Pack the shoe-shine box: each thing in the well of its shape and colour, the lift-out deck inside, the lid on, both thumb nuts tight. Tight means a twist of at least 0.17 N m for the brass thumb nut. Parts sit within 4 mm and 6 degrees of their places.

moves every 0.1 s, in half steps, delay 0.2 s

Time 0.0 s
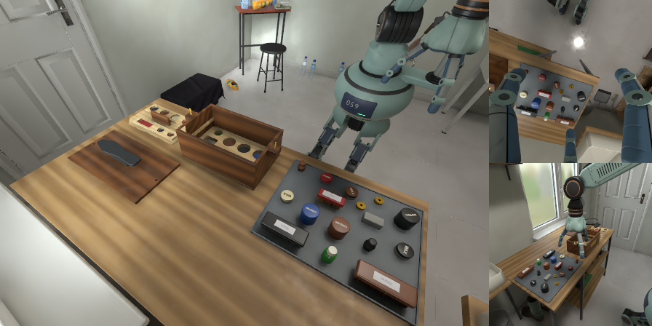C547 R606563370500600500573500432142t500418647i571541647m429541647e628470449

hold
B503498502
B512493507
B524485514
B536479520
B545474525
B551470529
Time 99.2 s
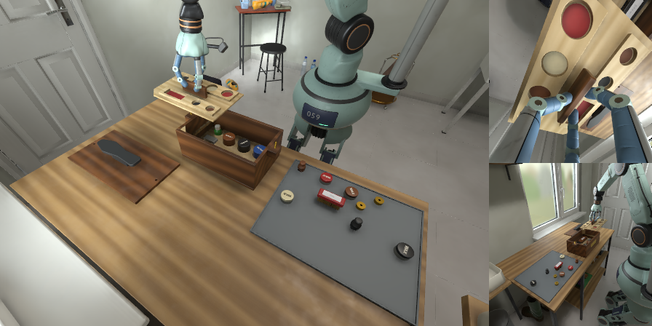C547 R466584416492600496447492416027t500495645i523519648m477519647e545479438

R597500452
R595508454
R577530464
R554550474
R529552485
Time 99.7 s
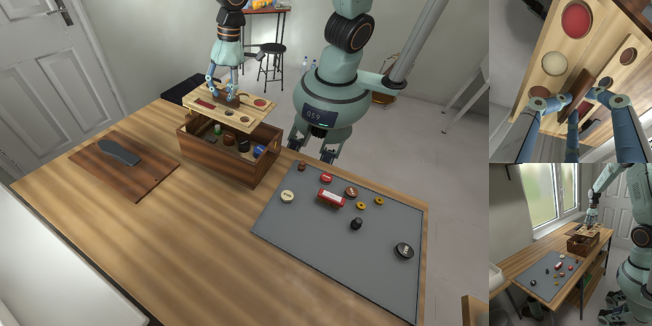C547 R491587404492600496447492416027t500495645i523519648m477519647e559472437

R510542494
R502522499
R500506500
hold
hold
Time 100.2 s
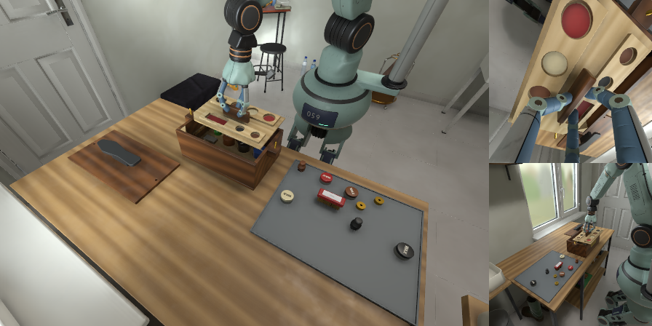C547 R495596402493600496447493416027t500495645i523519648m477519647e556474434

hold
R487494482501498502500
R474490461
R473498457501500502500
R478508466501500502500
R490516482
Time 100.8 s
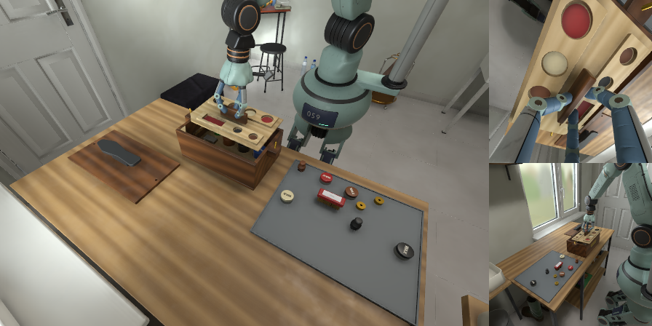C547 R492595396492600497447493415027t500495645i523519648m477519647e554477431

R498518494
R502512496
R502506493
R503508495497500500500
R502512499496500501500
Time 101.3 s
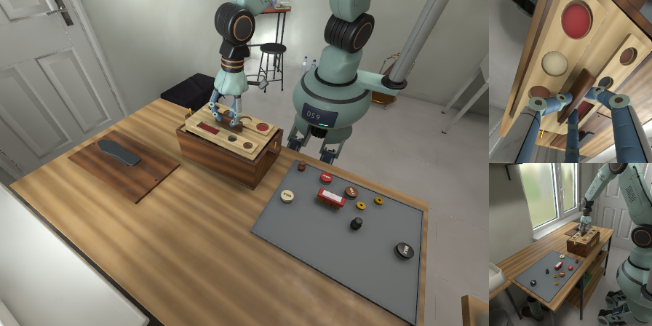C547 R490599393491600497447493415027t500495645i523519648m477519647e551479428

R500514503494500500500
R500512503494500500500
R498508501494500500500
hold
hold
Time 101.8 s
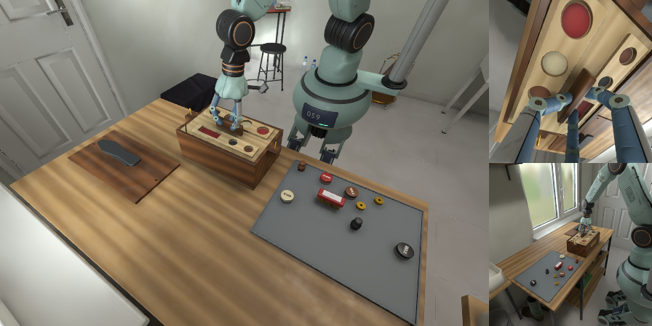C547 R490602392491599493447489416027t500495645i523519648m477519647e549480428

hold
hold
R501510513
R500522521497498500500
R500534518
R499540514498500501500
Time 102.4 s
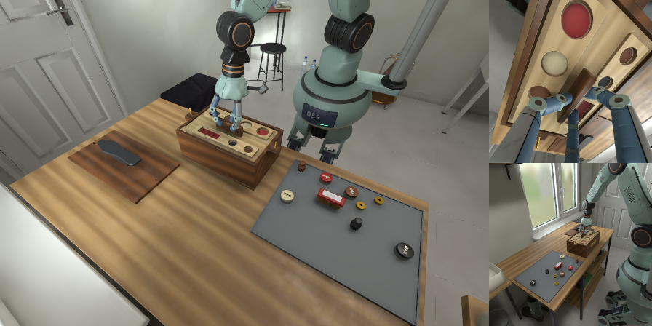C547 R490604394491599492448489416027t500496645i523520648m478520647e548480428

R499536511t500507496i494489498m498490500
R499524508t500505497i492488497
R501520507i492487497
R502518506m499488499
R502514506t500504498
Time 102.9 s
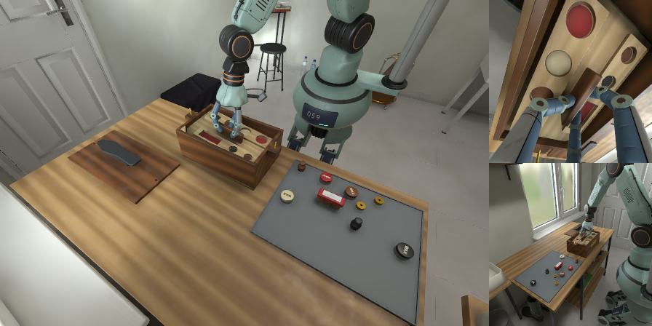C547 R489611395490599490448486416028t500500642i526523648m479523647e545483427

hold
hold
hold
R503502500505500496500
R503504497508500493500
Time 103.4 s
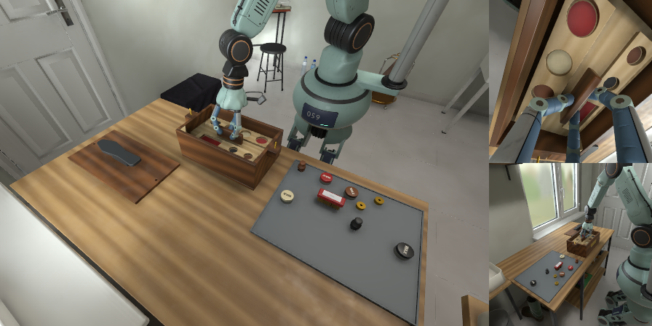C547 R489613395491599490448487416028t500498644i523522648m477522648e544484426

R502506496508500493500
R502504496507500496500
R503504497506500498500
R503504497
R503504500
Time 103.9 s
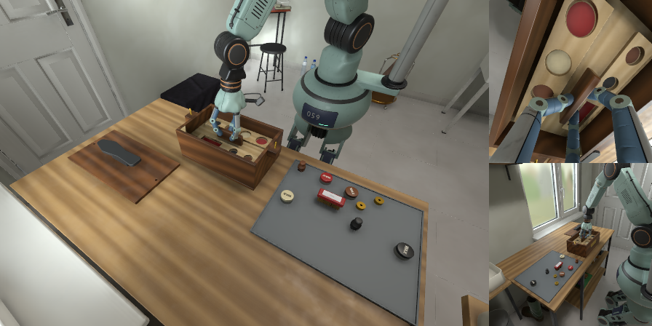C547 R489614394495600495447493415027t500497644i523521648m476521648e542486424

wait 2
Rt500490504i511506502m490506501
Rt500485505i513508502m489507501
Rt500485505m488507502
R500502500t500496501i511505500m489505500
Rt500504499i509501499m491501499
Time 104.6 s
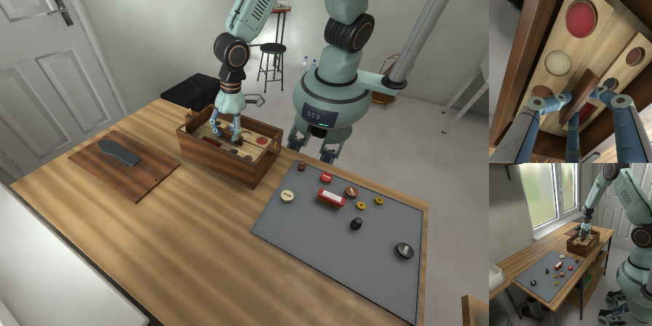C547 R489615394495600496447494415047t500486648i532526650m468525648e542486424

Rt500507498i508499498m493499498
Ri507499497
Rt500503499i506500498m498499499
Rm499499499
hold
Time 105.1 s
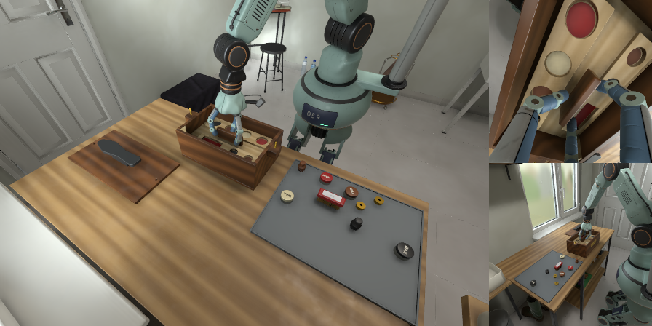C547 R489615394495600496447494415059t500489647i543527647m457526647e542486424

hold
R500474500i501500500
R503446497499502498500m499500500
R519426488499512498500
R538426480499522498500
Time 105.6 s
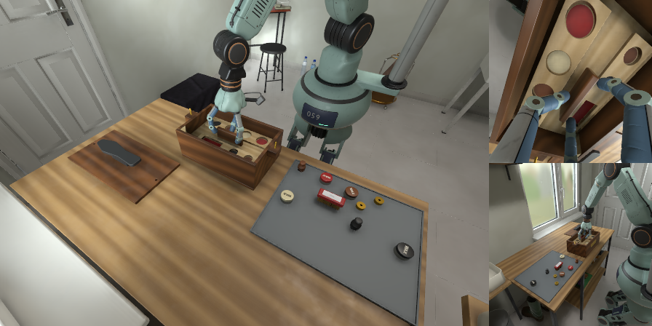C547 R490609394496600496447494416060t500490647i547527647m457525647e545484426

R556448472497528497500
R564474467499534496500
R567494465499538496500
R567502465496538495500
R569508466498538494500
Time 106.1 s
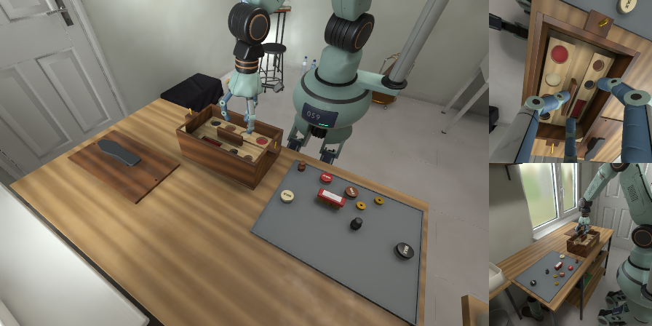C547 R504598386496600495425494434060t500490647i547527647m456525647e557476428

R570508465498538494500
R569508463496538495500
R567510465496536495500
R567510465499536496500
R569508466499538496500
